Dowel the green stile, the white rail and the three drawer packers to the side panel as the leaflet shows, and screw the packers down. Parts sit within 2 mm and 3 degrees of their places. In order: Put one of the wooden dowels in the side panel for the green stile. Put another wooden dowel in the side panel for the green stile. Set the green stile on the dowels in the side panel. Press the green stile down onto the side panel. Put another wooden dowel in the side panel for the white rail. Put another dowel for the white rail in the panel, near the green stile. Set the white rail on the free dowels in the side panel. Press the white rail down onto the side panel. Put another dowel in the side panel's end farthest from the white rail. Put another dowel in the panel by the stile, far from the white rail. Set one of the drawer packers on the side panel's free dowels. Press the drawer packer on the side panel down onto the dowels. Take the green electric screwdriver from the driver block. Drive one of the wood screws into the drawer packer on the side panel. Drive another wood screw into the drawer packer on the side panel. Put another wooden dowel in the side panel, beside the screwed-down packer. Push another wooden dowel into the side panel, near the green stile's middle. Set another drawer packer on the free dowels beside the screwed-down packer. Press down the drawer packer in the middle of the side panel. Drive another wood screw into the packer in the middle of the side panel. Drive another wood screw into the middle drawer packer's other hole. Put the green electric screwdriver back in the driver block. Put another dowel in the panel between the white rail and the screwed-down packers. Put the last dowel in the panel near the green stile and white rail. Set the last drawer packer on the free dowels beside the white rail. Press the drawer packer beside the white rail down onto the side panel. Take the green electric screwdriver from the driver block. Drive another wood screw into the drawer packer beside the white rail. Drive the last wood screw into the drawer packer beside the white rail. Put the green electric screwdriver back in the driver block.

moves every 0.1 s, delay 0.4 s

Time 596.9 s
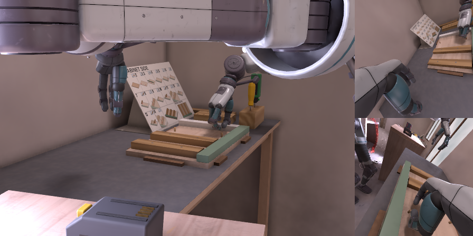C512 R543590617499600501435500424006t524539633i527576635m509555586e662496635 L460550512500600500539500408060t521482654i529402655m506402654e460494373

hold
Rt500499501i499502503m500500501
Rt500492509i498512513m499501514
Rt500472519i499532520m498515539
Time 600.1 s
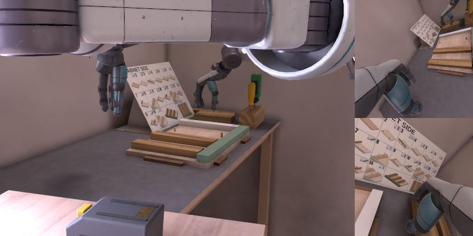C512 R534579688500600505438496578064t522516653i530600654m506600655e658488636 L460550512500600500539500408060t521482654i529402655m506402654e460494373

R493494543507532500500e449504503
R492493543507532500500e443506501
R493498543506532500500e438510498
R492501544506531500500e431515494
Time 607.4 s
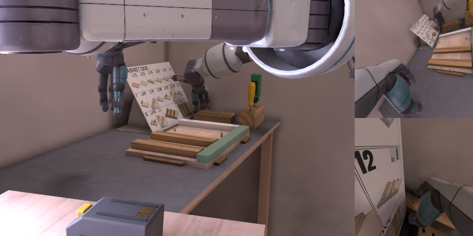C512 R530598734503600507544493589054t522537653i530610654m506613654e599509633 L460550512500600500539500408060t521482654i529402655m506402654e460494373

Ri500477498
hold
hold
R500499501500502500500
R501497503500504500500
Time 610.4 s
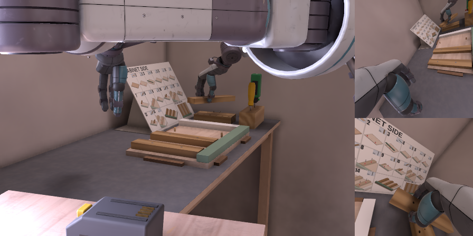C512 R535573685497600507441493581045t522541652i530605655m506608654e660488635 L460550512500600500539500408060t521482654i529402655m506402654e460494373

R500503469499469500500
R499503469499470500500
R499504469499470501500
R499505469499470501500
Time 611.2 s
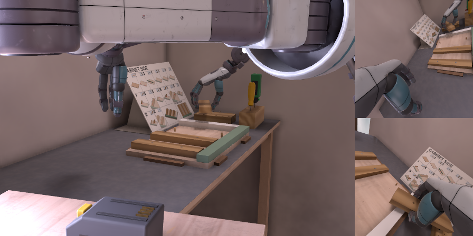C512 R535577659493600501400493507045t522541652i530605655m506608654e669489632 L460551512500600500539500408060t521482654i529402655m506402654e460494373

R498504468499469500500e483509505
R499504468500469500500e481507505
R499505468500470500500e477506506
R498504472499473500500e478504505
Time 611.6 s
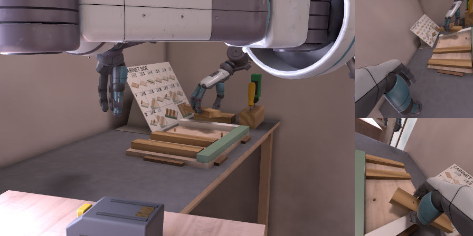C512 R535579646494600498407494464045t522541652i530605655m506608654e667493633 L460551512500600500539500408060t521482654i529402655m506402654e460494373

R499505476499477500500e478504505
R499510483499484500500
R500516489500489499500
R500515495
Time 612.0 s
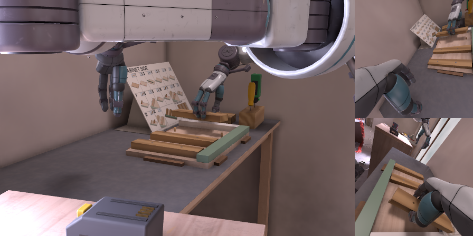C512 R535580633495600497430494429045t522541652i530605655m506608654e659496635 L460551512500600500539500408060t521482654i529402655m506402654e460494373

R500511498500498500500
R500506499
hold
hold
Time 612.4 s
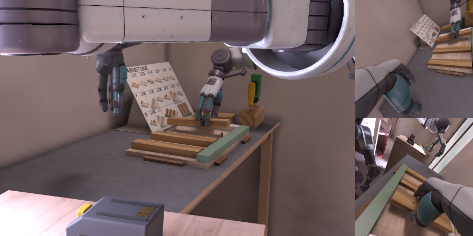C512 R535585627497600495447494415045t522541652i530605655m506608654e652498637 L460550512500600500539500408060t521482654i529402655m506402654e460494373

hold
R500500499502500504500
R500501499503499506500
R501500499502499505500
hold
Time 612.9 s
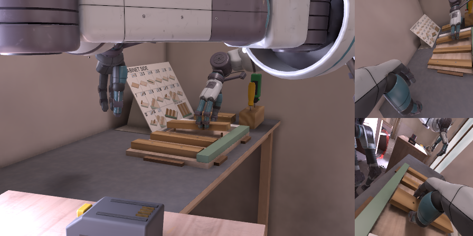C512 R535588626497600495448494415045t522541652i530605655m506608654e651500637 L460550512500600500539500408060t521482654i529402655m506402654e460494373

hold
hold
R500501499t502527490m501491499
R501502499
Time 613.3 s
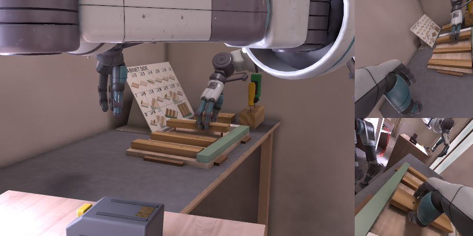C512 R534588626492600498449494414045t522541652i530605655m506608654e653500637 L460551512500600500539500408060t521482654i529402655m506402654e460494373

R501502499501500500500
R501502500
R500503500
R500504500
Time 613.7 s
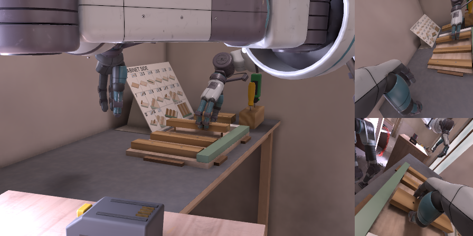C512 R534588626491600498449494414045t522541652i530605655m506608654e654500636 L460551512500600500539500408060t521482654i529402655m506402654e460494373

R500503500
R500503500
hold
hold
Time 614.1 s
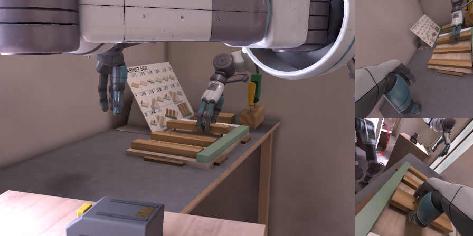C512 R535589626492600499449494414045t522541652i530605655m506608654e653501636 L460550512500600500539500408060t521482654i529402655m506402654e460494373

hold
R501506500500500501500e499499500
R501510500
R501512500
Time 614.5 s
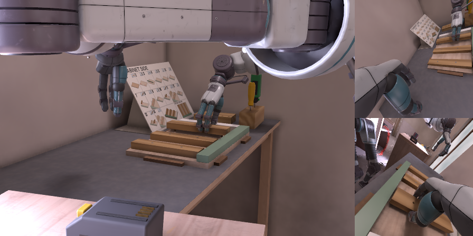C512 R535590626491600498448494414045t522541652i530605655m506608654e653501636 L460550512500600500539500408060t521482654i529402655m506402654e460494373

R501515500
R500514500
R500511500500500499500
hold
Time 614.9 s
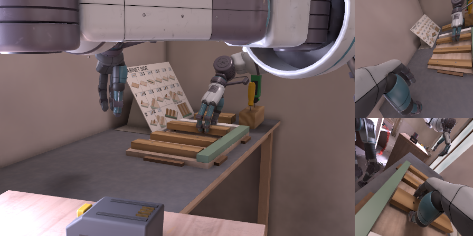C512 R535591626490600498448493415045t522541652i530605655m506608654e653501636 L460550512500600500539500408060t521482654i529402655m506402654e460494373

hold
R500505500
R500502500
hold
hold
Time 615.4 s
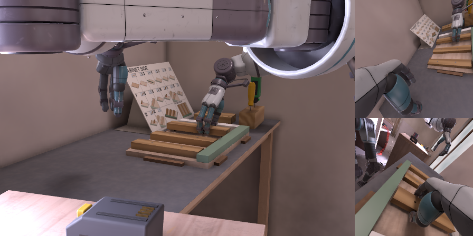C512 R535593626490599498448493415044t520542652i530605655m507608654e653502636 L460551512500600500539500408060t521482654i529402655m506402654e460494373

hold
Rt500496502i500509500m500509500
Rt501496502i499503501m500518500
Rt502496502i499501502m501518500
R499501500t502499500i499500501m500516499
Rt501500500i500505501m500505500
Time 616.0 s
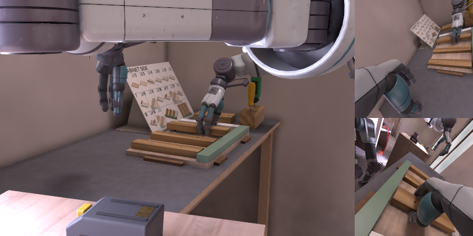C512 R535593626491600498448493415044t520542652i530605655m507608654e653502636 L460550512500600500539500408060t521482654i529402655m506402654e460494373

Rt499500500i501508500m499500500
Rt499501500i501508500
Rt499501500i500508499m500498500
Ri500508499m500499500
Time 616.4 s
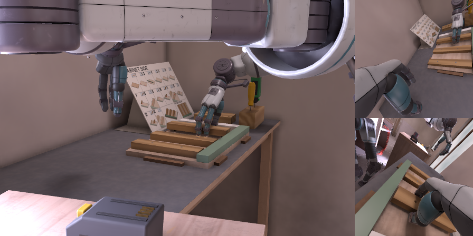C512 R535594626491600498448494415060t521538654i529608656m507627654e653502636 L460550512500600500539500408060t521482654i529402655m506402654e460494373

Ri500508498
hold
hold
R500497500i500505498
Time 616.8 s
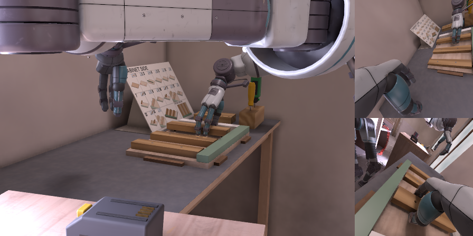C512 R535594626491600498448494415065t521538653i530618656m506628654e653502636 L460550512500600500539500408060t521482654i529402655m506402654e460494373

R500493500
R500484500
R500478500
R500483500
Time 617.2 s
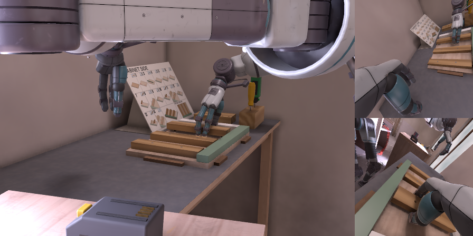C512 R535594626491600498448494415066t520538654i530622656m506627654e653502636 L460550512500600500539500408060t521482654i529402655m506402654e460494373

hold
R500500500
hold
hold
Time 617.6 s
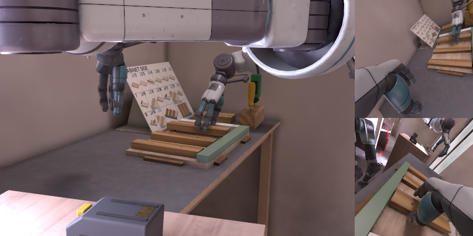C512 R535588626491600498448494415066t520538654i530622656m506627654e654500636 L460550512500600500539500408060t521482654i529402655m506402654e460494373

hold
R500494500t501479500i500503499m499496500e498494501
R497488500i500499499m499493500
R489485501500499499500i500496499m500490500
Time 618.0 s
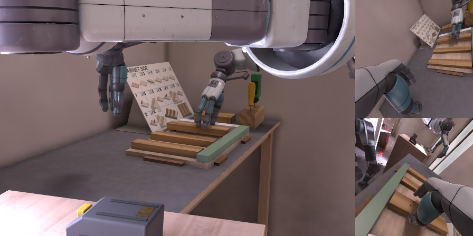C512 R535586626491600498448494415066t520538654i530622656m506627654e655500636 L460551512500600500539500408060t521482654i529402655m506402654e460494373

R478488502i500496498m500490500
R462494503501498498500m500489500
R450499503501497496500i500496499m500489500e442498506
R442500503502496496500i500493500m500489500e433497504
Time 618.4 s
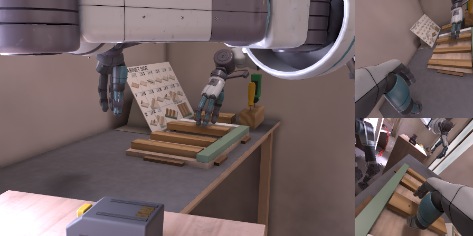C512 R534584626491600498448494415078t521523654i530620656m506623654e655498636 L460551512500600500539500408060t521482654i529402655m506402654e460494373

R441500504502496496500i500490500m500490500e432499500
R444505503502497497500i500490500m500495500e435503496
R450508503502497497500i500490500m500496500e440505493
R469516502t500506499i500497500e460509494
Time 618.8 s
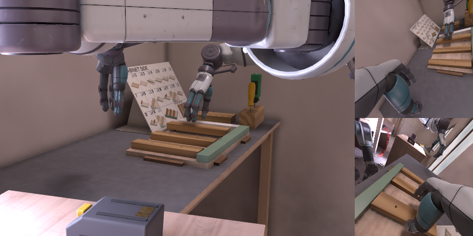C512 R521581627494600498451496413074t521518654i530615655m506609654e639498638 L460550512500600500539500408060t521482654i529402655m506402654e460494373

R488523501t500499500m500499500e484512496
R499523501t500499500i500498500m500499500e497511498
R502522501e498510499
R502528501t498497500e499514499
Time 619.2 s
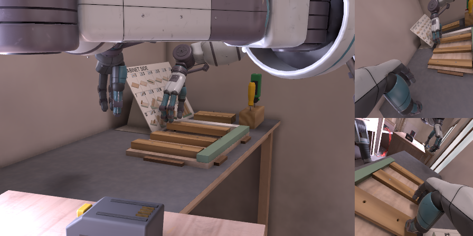C512 R498582628500600500455500411064t521518654i529602655m506600654e612498637 L460550512500600500539500408060t521482654i529402655m506402654e460494373

R502530502e499516500
R502530502t499497501
R503529503
hold
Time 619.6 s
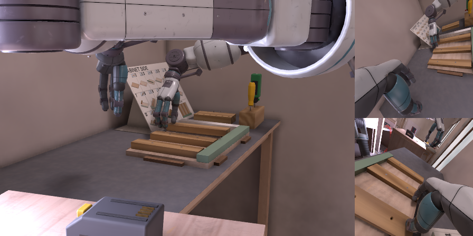C512 R494587628500600502455502410059t522520653i529600655m506599654e606501636 L461550511500600500539500408060t521482654i529402655m506402654e460494373

hold
Rt498497502
hold
Rt497496502
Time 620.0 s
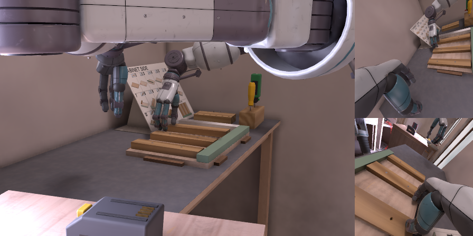C512 R494589628502600506455506411060t522518652i529599655m506599654e605500636 L460550511500600500539500408060t521482654i529402655m506402654e460494373

R503529503t497496502
R503530504
R504531504
hold
Rt496496501
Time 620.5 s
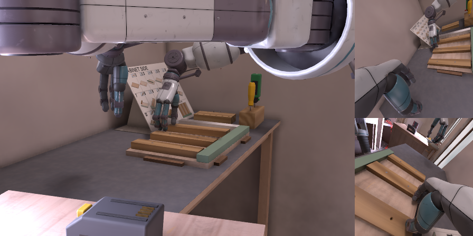C512 R494589628502600507455507411060t522519653i529599655m506599654e605500636 L461550511500600500539500408060t521482654i529402655m506402654e460494373

R504530505
R504528505
R504516505
R505502504
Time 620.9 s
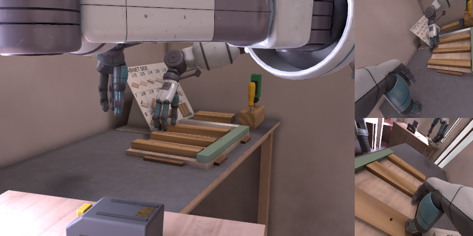C512 R494589628503600507455508411061t522518654i529599655m506599654e604500636 L461550511500600501539501408060t521482654i529402655m506402654e460494373

R513489500t497495500e522500504
R524480493e533491505
R536481483t502501499e541490506
R544492477t503503499e546495505
R547502476e548498503
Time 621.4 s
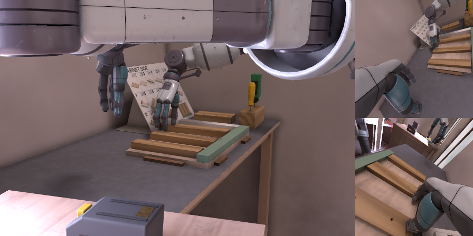C512 R494589628503600506455506411060t520519654i529599655m506599654e606500636 L460551511500600500539500408060t521482654i529402655m506402654e460494373

R546501478e547496501
R546503479e545497499
R547503478e544498498
R546501477e544498496
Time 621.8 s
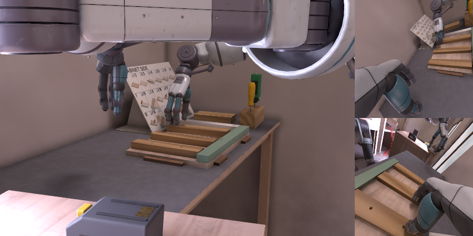C512 R507583622500600502455502410062t520516654i529599655m506599654e622497639 L460550512500600500539500408060t521482654i529402655m506402654e460494373

R544504477e541501495
R529510485e526503496
R515519493
R504522499
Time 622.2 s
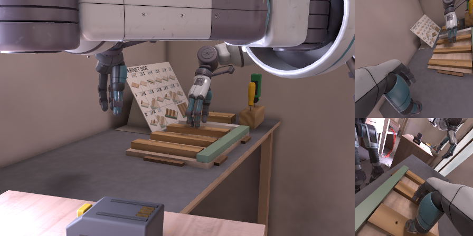C512 R526583614499600502455501410061t521517653i529599655m506599654e641495638 L460550512500600500539500408060t521482654i529402655m506402654e460494373

R500522500
R500524500
R501530500t499501500
R502530501
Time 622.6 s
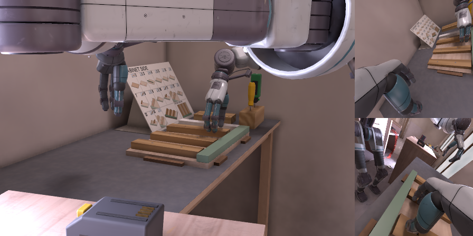C512 R539586607499600502456501410061t521517653i529599655m506599654e653496637 L460550512500600500539500408060t521482654i529402655m506402654e460494373

R502529503t498504501e499512500
hold
Rt498505502
R503527502t497505502
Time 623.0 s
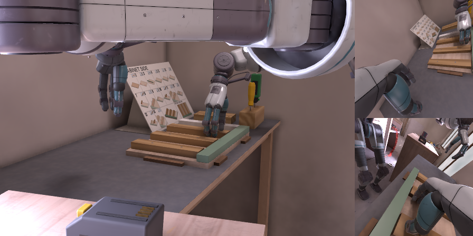C512 R539589606501600505455505411064t522515652i529599655m506599654e651497637 L460550511500600500539500408060t521482654i529402655m506402654e460494373

hold
R503526502t497502502i500502500m500503500
R503518503
R503508503t497502502
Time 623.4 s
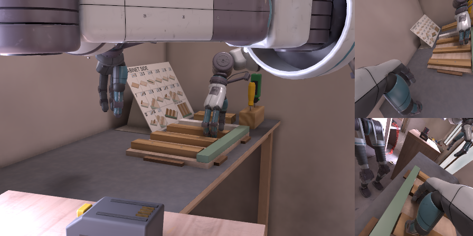C512 R539590607503600509455509411063t523516652i529599655m506599654e649495637 L460550511500600500539500408060t521482654i529402655m506402654e460494373

R502496503
R501483503t498500501e511498498
R502460506495502503500t499498500e517489496
R506444510497506502500t501497499e526483494
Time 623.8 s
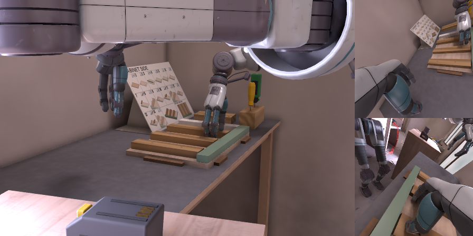C512 R539590606503600509455509411064t521516653i529600655m506601654e649495637 L460550511500600500539500408060t521482654i529402655m506402654e460494373

R516450526498515501500t502498498e539485490
R526467543499523500500e549492486
R530475556499528500500e552497483
R532480558499530500500e549499481
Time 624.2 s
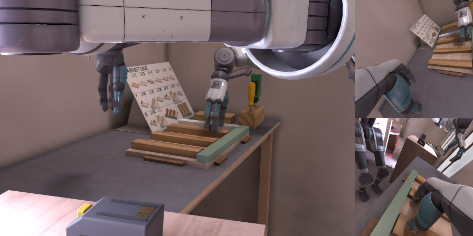C512 R540582608500600502455502411064t519517655i529601655m506601654e654494637 L460550513500600500539500408060t521482654i529402655m506402654e460494373

R532481558500530500500t500499500
R531479557501530500500
R531482555500530499500
R531481556500530500500
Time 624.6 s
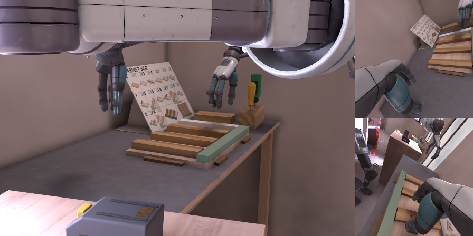C512 R548564623499600501431501428065t521515653i529601655m506601654e673489631 L460550512500600500539500408060t521482654i529402655m506402654e460494373

R531481557501530500500
R531480558501530500500
R530480557501530499500
R530480557501530499500
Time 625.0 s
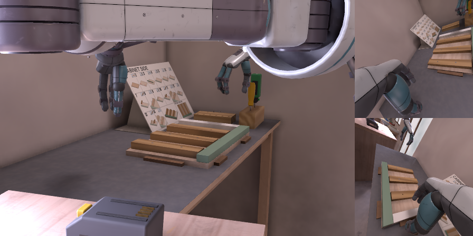C512 R562556647500600500407500464066t521515653i529601655m506601654e690491623 L460550512500600500539500408060t521482654i529402655m506402654e460494373

R530480557501530499500
R530481556501529500500
R525484547502524500500
R519488537502519499500
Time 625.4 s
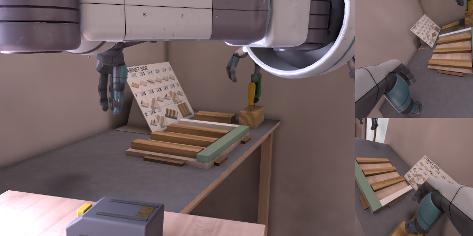C512 R575547671500600500400500506066t521515653i529601655m506601654e699492617 L460550512500600500539500408060t521482654i529402655m506402654e460494373

R512492525501513499500
R507495516501509499500
R503498508
hold
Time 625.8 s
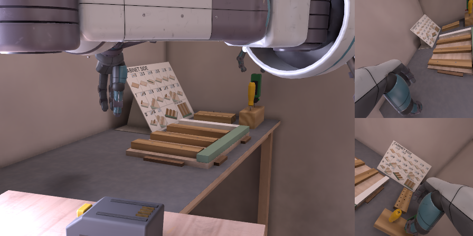C512 R587539693499600500411499545066t521515653i529601655m506601654e702492615 L460550512500600500539500408060t521482654i529402655m506402654e460494373

hold
hold
R500509502500502500500
R501518504501503500500
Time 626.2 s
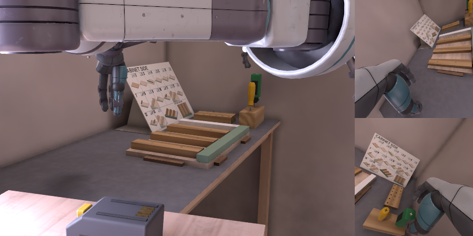C512 R591536701500600500418500557066t521515653i529601655m506601654e701492616 L460550512500600500539500408060t521482654i529402655m506402654e460494373

R501524504
R500523502
R500516500
R500506499500500500500
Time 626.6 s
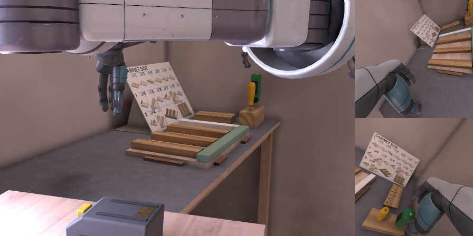C512 R591537701500600501419499558066t521515653i529601655m506601654e701492616 L460550512500600500539500408060t521482654i529402655m506402654e460494373

hold
hold
R500511500
R500523500
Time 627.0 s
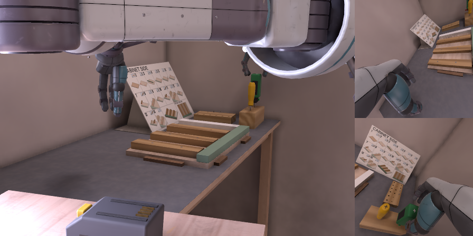C512 R592546703500600502420499559066t521515653i529601655m506601654e702493616 L460550512500600500539500408060t521482654i529402655m506402654e460494373

R501535500
R500538500
R500534500
R500524499
